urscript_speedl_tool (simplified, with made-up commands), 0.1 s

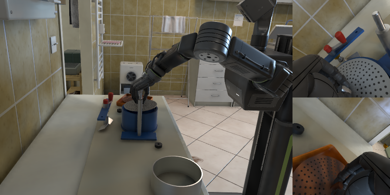R -41 428 1256, -5 100 -4, -100 -5 -1, 3, tips 12 30 104, 18 50 106, 3 43 104, -11 41 102, -24 43 92. L -10 346 956, 1 100 1, 100 -2 2, 4, tips 13 -30 104, 19 -48 106, 3 -45 105, -11 -40 102, -23 -42 92. Base. Camera 1275, 1 32 95, 100 -4 0

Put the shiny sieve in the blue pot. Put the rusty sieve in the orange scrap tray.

right: speedl(in_tool([0.003, -0.001, 0.016, 0.00, 0.00, 0.00]), a=5)
right: rq_move(255)
right: set_thumb([0.000, 0.000, 0.000])
right: set_index([0.000, 0.000, 0.000])
right: set_middle([0.000, 0.000, 0.000])
right: set_ring([0.000, 0.000, 0.000])
right: set_little([0.000, 0.000, 0.000])
left: speedl(in_tool([-0.003, -0.011, 0.024, 0.00, 0.00, 0.00]), a=5)
left: rq_move(255)
left: set_thumb([0.000, 0.000, 0.000])
left: set_index([0.000, 0.000, 0.000])
left: set_middle([0.000, 0.000, 0.000])
left: set_ring([0.000, 0.000, 0.000])
left: set_little([0.000, 0.000, 0.000])
set_base([0.000, 0.000, 0.00])
